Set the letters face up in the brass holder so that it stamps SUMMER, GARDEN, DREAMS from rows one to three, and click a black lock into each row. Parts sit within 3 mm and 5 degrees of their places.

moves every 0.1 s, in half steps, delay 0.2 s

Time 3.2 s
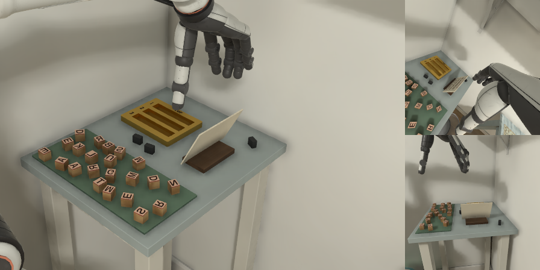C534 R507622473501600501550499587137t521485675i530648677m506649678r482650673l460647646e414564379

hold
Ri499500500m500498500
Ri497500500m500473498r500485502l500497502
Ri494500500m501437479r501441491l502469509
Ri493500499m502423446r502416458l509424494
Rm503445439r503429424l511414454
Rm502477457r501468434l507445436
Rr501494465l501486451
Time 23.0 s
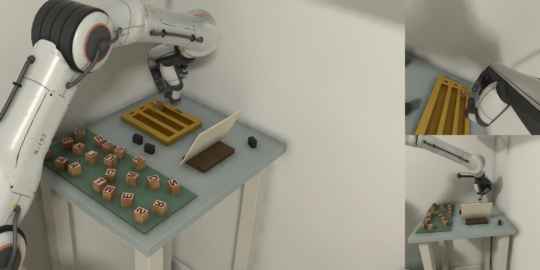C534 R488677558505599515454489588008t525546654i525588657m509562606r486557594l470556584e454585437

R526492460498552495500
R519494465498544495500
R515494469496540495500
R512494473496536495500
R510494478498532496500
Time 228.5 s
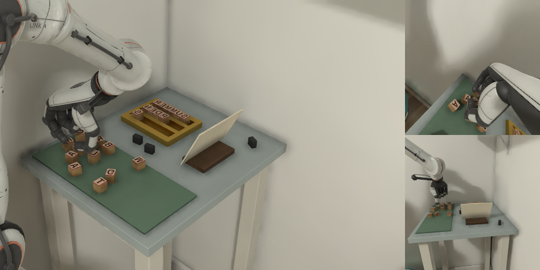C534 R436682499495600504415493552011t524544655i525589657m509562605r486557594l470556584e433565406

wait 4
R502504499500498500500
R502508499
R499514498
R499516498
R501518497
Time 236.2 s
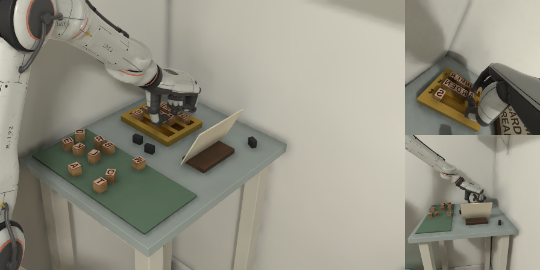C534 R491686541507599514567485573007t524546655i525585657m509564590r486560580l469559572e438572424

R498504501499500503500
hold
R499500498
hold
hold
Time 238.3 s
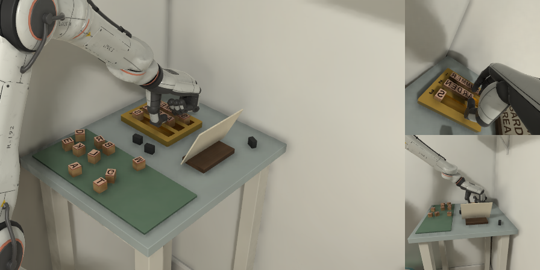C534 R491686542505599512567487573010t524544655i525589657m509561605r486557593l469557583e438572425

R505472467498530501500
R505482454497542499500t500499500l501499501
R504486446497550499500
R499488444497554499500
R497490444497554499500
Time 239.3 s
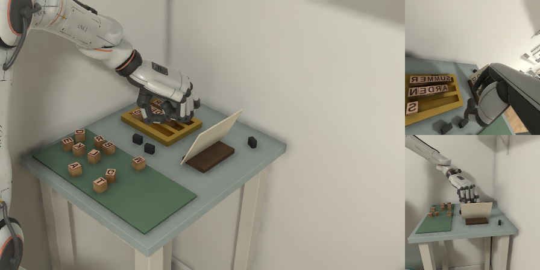C534 R492676519510599505599490506011t524544655i525590657m509561605r486557594l470555584e432569419

R480500452497556503500
R479500453497554503500
R477500453496554502500
R473502455496554502500
R472502458497554503500
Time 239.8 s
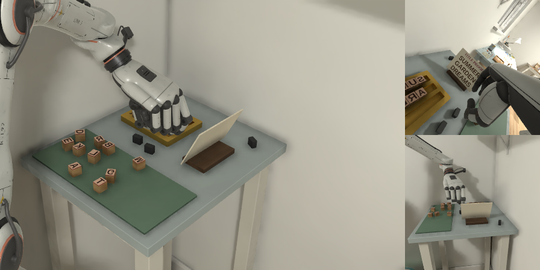C534 R486676507509600499590492456011t524544655i525590657m509561605r486557594l470555584e431571424

R468502458497556503500
R466504458497554503500
R461506458499554503500
R460504461499556503500
R459504462499556503500
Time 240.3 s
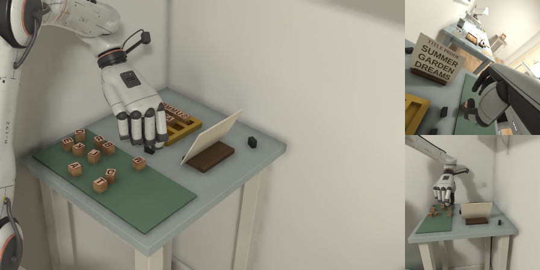C534 R477677495505600495557493418011t524544655i525590657m509561605r486557594l470555584e432574430

R454508461499554503500
R455510463499550503500
R458512471499544503500
R465512476499536503500
R474512481499528503500
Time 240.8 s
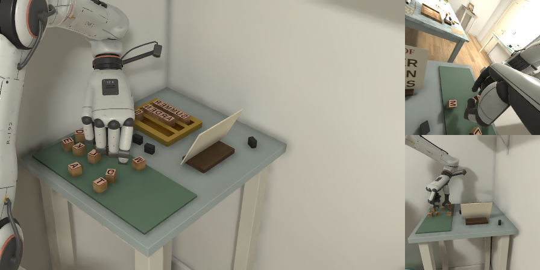C534 R465679486502600494511494401011t524544655i525590657m509561605r486557594l470555584e434575431

R485510487501518502500
R492508493501510502500
R496506495
hold
hold
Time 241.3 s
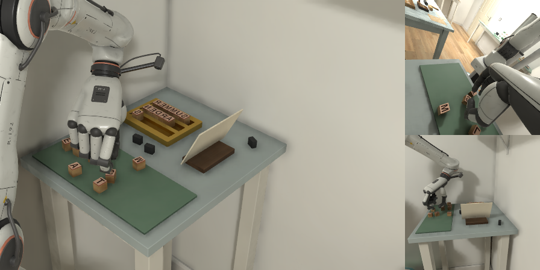C534 R460682483500600494492494400011t524544655i525590657m509561605r486557594l470555584e434575431

hold
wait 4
R501504497
R501508497
R501512497
R499516498
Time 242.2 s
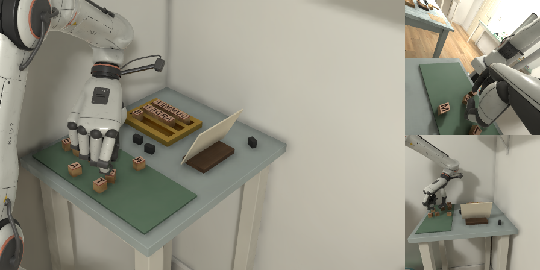C534 R460683483499600494492494400011t524544655i525590657m509561605r486557594l470555584e435575431

R500518500
R502516499
R501510497
R501506497
hold
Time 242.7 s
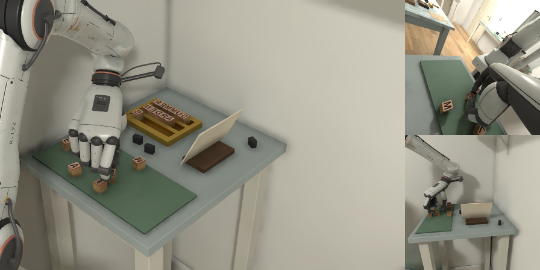C534 R460687483499600494492494401011t524544655i525590657m509561605r486557594l470555584e435576433

hold
R499498498t500503500i500496500
Rt500506500i501494500
Rt500505500
Rt500503500i501494499
Rt500500499i500497498r500500499
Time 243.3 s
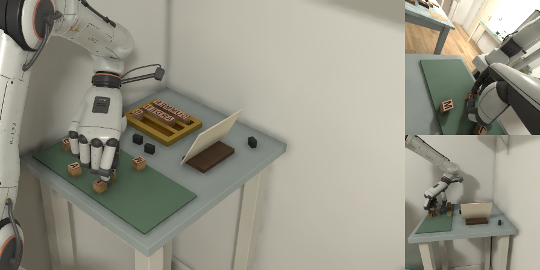C534 R459688483499600494492494400007t524546655i525587657m509561605r486557594l470555584e435577433

Rt501502498i501495497m500500496r500501496l500501497
Rt501504497m500499495r500500496l501500496
Rt501506498i501495498r500500496l501501496
Rm500500495r500500496l501501496
Rm500500495r500500496
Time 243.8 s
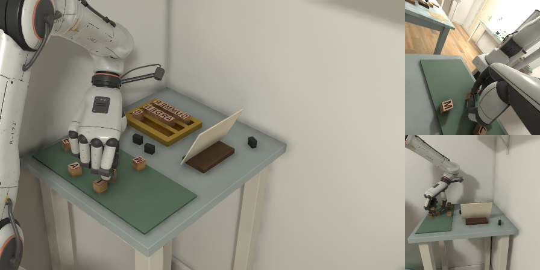C534 R459688483499600494492494400006t525546655i526585657m509561602r486557591l470556582e435577433

Rt500505498r499500496l500501497
R501496497m500500496r499501496l500501497
R501490497m500500496r500501496l500501497
R501480497
R501466497m500501497r500501497l500501497
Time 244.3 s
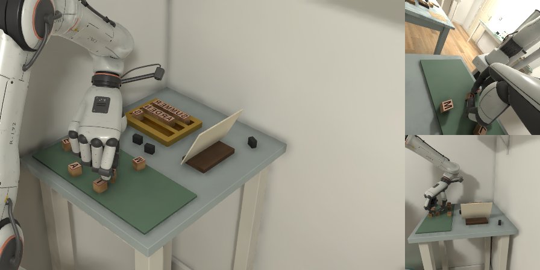C534 R459688483499600494492494400006t524546655i525585657m509561595r486557585l470557577e435577433

R504456500500496500500
R519460509500482500500
R536472517500466500500m500502498r499502498l500501499
R548480524497454499500
R552486527497448499500
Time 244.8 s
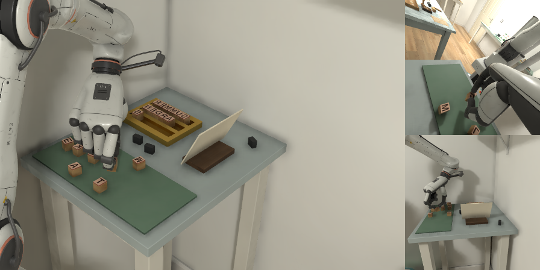C534 R461679484499600494498494400006t524546655i525585657m509562591r486558581l469559573e434575430

R551490530498446496500
R549492531500444496500
R545494532500444496500
R543494533499446498500
R540494535501446497500
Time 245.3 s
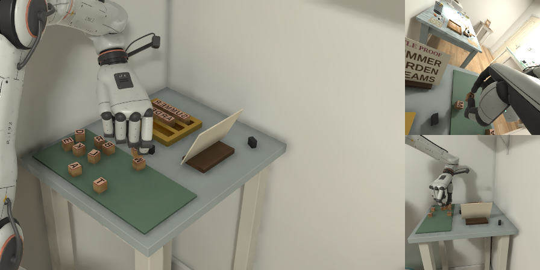C534 R475676492503600493544493411007t524546655i525585657m509564589r486560579l469560572e433575430

R536496536501444497500
R532498536500444496500
R531498539503444497500
R528496538503444497500
R526498539503444497500
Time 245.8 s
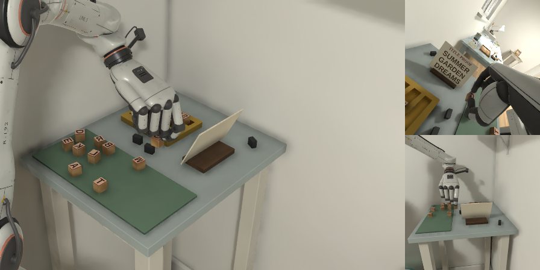C534 R486675502507600494583491444007t524546655i525585657m509564589r486560579l469560572e432573427

R522498543503446497500
R520500544504446498500
R515500544504444498500
R513502544504444498500
R510502546504444498500
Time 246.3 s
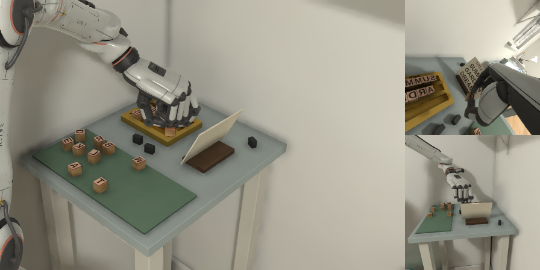C534 R493675514510599499599490492007t524546655i525585657m509564589r486560579l469560572e432570421

R508504547504444498500
R506506548505446498500
R502506549506448499500
R501508546504452500500
R500508539504458500500
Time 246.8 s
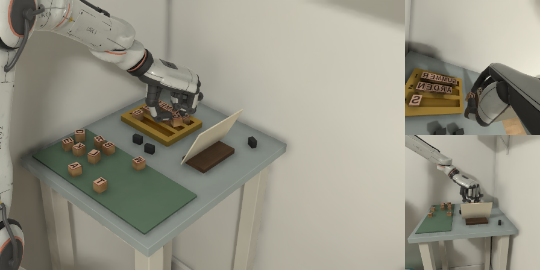C534 R496676527511599506590488543007t524546655i525585657m509564589r486560579l469560572e434569418

R498510529504468500500
R498508521504478500500
R499508512503486501500
R500506504503492501500
R500504500
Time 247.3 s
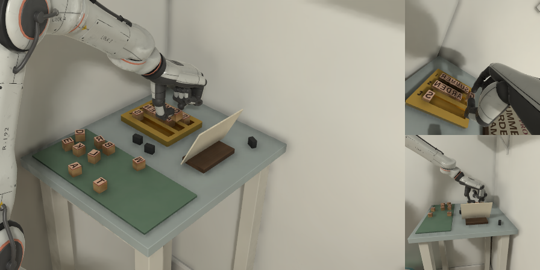C534 R495679538509599510570487570007t524546655i525585657m509564589r486560579l469560572e437570420

Rt501506497r500501500
hold
hold
hold
hold
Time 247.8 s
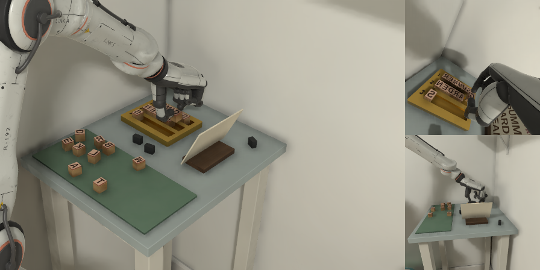C534 R495680539508599511567486573007t525546655i525585657m509564589r486560580l469560572e438571421

hold
R499502498504500500500
R498508496508500499500
R498514496506498499500
R497514497
R499514498
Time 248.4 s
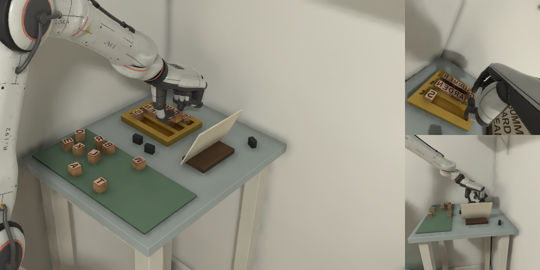C534 R495681539508599514567484572007t525546655i525585657m509564589r486561580l469560572e438570420

R499512498
R500508496
R498504496
R498502496
R498502496
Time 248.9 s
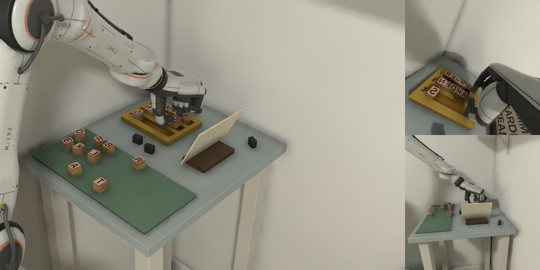C534 R495685539508599515566483573007t525546655i525585657m509564589r486561580l469560572e438571422

R499504498498500501500
R498504501
R498504501498500501500
R498502501
hold
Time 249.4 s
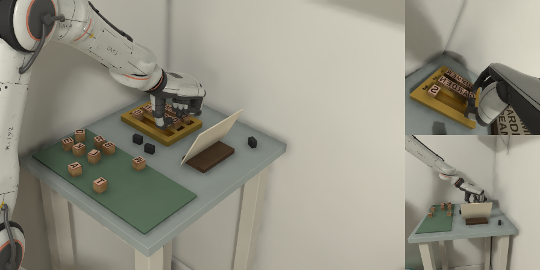C534 R494687539507599514567484573007t525546655i525585657m509564589r486561580l469560572e439572423

R500498500501500502500
R499498498
hold
hold
hold
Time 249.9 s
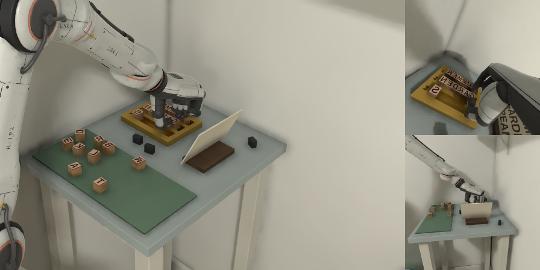C534 R494687539506599514567485573007t525546655i525585657m509564589r486561580l469560572e439572423

Rt500503499i500497499
Rt501500500i500499500
Rt500499500i500501500
Rt500498500i500502500
Rt500497500i500503500
Rt500499500i500503500m500499505r500498503l500499502
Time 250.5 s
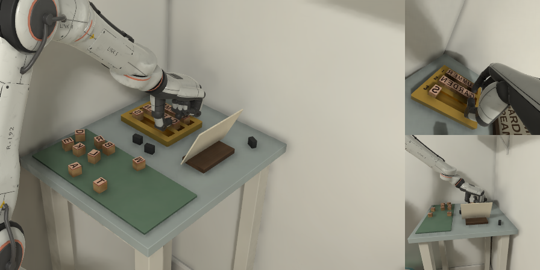C534 R494687539506599514567485573008t525546655i525585658m509564589r486561580l469560572e439572423

R501498497i500502499m500498510r500497509l501497507
Rm500497511r500499507l500498505
Ri500500499m500500509r500499504l501498507
Rm500500506r500500503l500500504
Rm500501504r500501504l501500502
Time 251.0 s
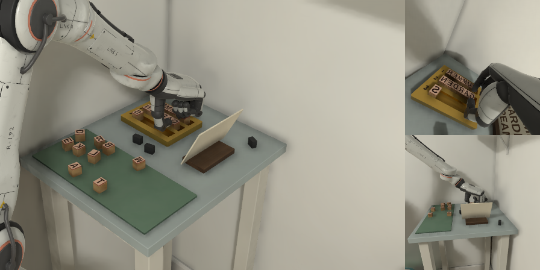C534 R494687539506599514567485573010t525544655i525589657m509561598r486558587l469557578e439572423

Rr500501504l501500502
Rm500500502r500500503
R499494498l500499502
R502486499r500499502l500499502
R502472499500502500500
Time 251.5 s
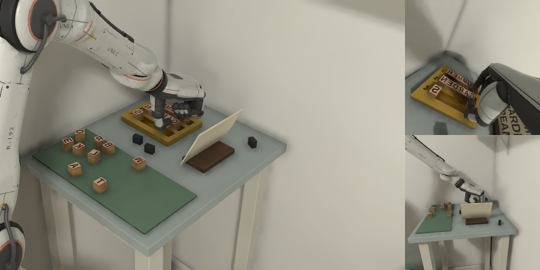C534 R494687539506599514567485573010t525544655i525589656m509562605r486559592l470557582e439572423

R501460497500506500500r500499501
R494460487498514501500t500501499i500499499l501500500
R488470473498530501500t500504499i500497499m500500497r500500497l501500498
R480478461497544499500t500501500i500499500m499500500r499500500l501500500
R477484453496552500500t500502499i500498499m500500498r500500498l500500499
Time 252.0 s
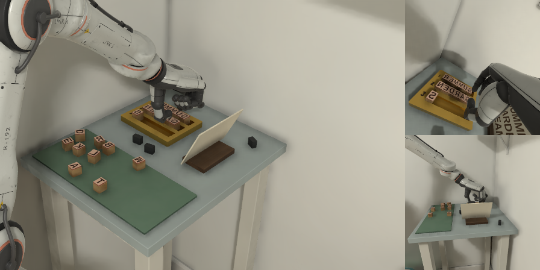C534 R494680538507599513571486569010t525544655i525589656m509561606r486557594l469556584e437570420

R475488450496554502500t500503499i500497499m500500495r500500496l500500496
R477494449496556502500t500499501i500500501m500501501r500500501l500500501
R477494449496556502500
R475496450495554502500m500500503r500500503l500500503
R475498450495554502500t500499500m500500502r500500501
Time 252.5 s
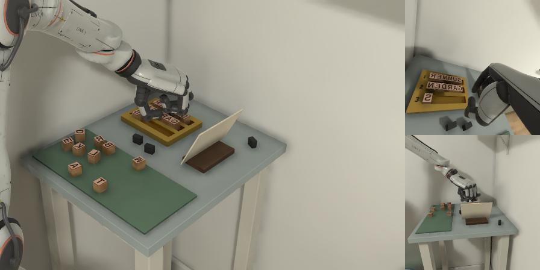C534 R488676526510599508595488529004t525548654i525585655m509561601r486557590l470556581e431568418

R477502449495556502500m500500501
R479504448495556504500
R479504448495556504500
R479506448497556503500
R479508448497558503500
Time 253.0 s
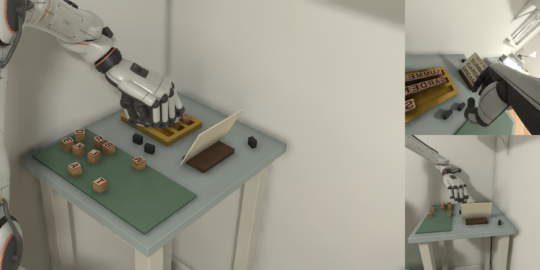C534 R482676512509600501597491478008t525546655i525587657m509562605r486557593l469556584e429570422

R480510450497552503500
R483512457497546503500
R486514465499538503500
R492516473499528503500
R494514481499518503500
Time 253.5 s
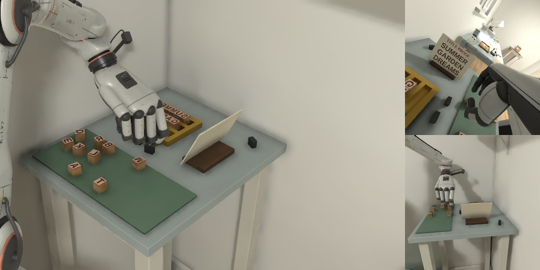C534 R476678499506600497575494435008t525546655i525587657m509562605r486557593l469556584e430572427

R498510490498510501500
R499506494
R501504497
hold
hold
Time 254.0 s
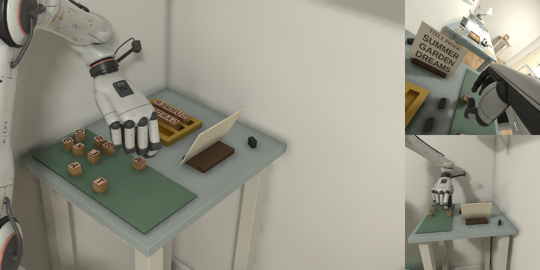C534 R474682495504600495564494424008t525546655i525587657m509562605r486557593l469556584e431574429

hold
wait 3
R500502496
R500508496
R501514497
R500516500503500501500
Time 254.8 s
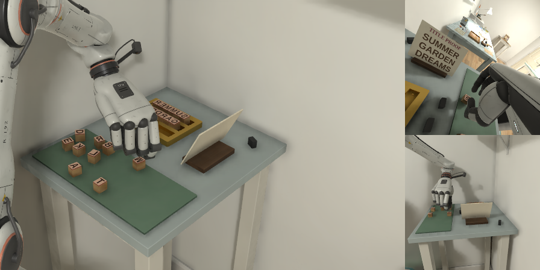C534 R474683495504600495565494424008t525546655i525587657m509562605r486557593l469556584e431574430

R499516498
R501514497
R501510497500500500500
R501506497
R501504497
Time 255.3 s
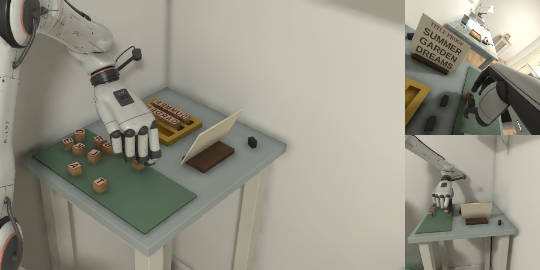C534 R474687495504600496565495424008t525546655i525587657m509562605r486557593l469556584e431575431

hold
hold
Rt500503500i500497500
Rt500505500i500495500
hold
Rt500504500i501495500
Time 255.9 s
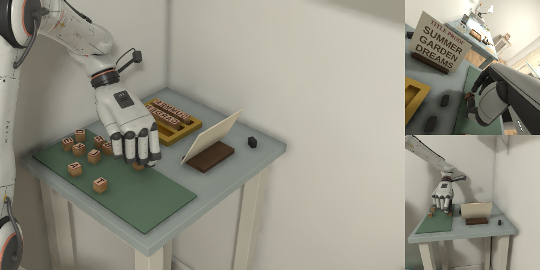C534 R474688495504600496564494424006t525547655i525586657m509562605r486557593l469556584e431575431

R499498498t500500499i500498499l501500500
Rt500502498i500496497m500500497r500501497l501500498
Rt500503497i500496497m500499495r500500496l501501496
Rt501505498i501495498r500500496
Rm500500495r500500496l501501496
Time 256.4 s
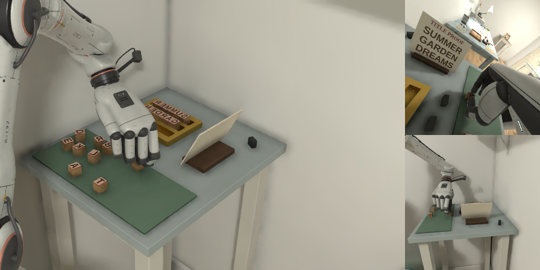C534 R474688495504600496564494424004t524548655i525583657m509562604r486557592l470556583e431575431

Rm500500495r500500496l501501497
Rr500501496l501501497
R501496497m500500496r500501496l500501497
R501490497m500500496r500501496l500501497
R501478497
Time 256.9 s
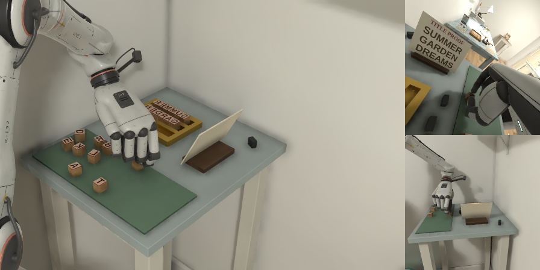C534 R474688495504600496565494424003t525548655i526583657m509561596r486558586l470557577e431575431

R501464497m500501496r499501497l500501497
R499454498500494500500
R496460500500478500500r499502498l500501498
R492474501498462501500m500502498r500502498
R490484502497452499500
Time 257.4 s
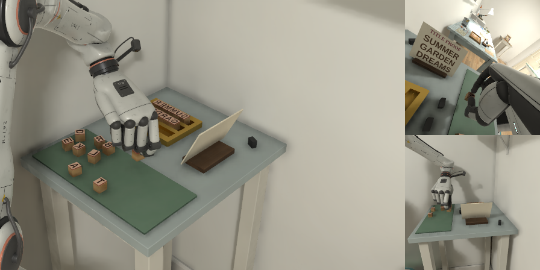C534 R474680495504600496568495426004t525548655i526583657m509562590r486559581l469559573e430573428

R491486504499446498500
R490488507500444500500
R491490509500444500500
R492492510502442499500
R492494510502442499500
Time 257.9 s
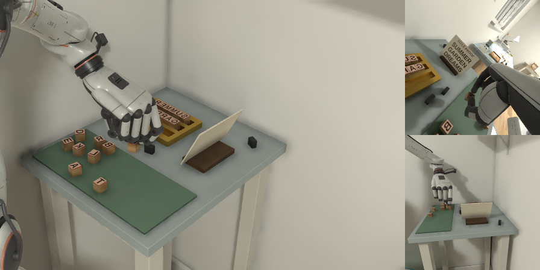C534 R471676497506600496594494467005t525548655i526583657m509564589r486560580l469560572e426568416

R495494513502444499500
R496494515502444499500
R497494517502444499500
R496496520502444499500
R496496521502444499500
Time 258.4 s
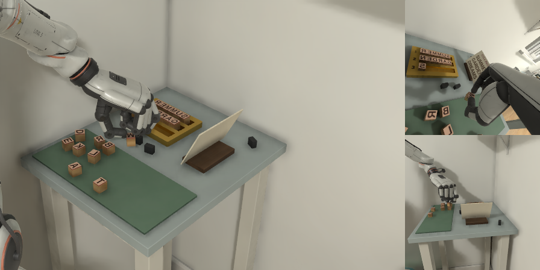C534 R470675501508600500598493521005t525548655i526583657m509564589r486560580l469560572e425564401

R499496522502444499500
R501496526502442499500
R501498526503444501500
R503498525503450501500
R504498524503456501500
